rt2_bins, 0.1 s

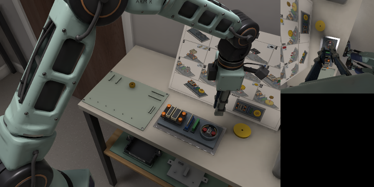R 287 -480 143, 0 -1 -100, -99 14 0, 17. Base. Camera -205 -255 775, 67 1 -74, -5 -100 -6

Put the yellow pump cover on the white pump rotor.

0 128 111 128 128 128 149 154 128 128 128
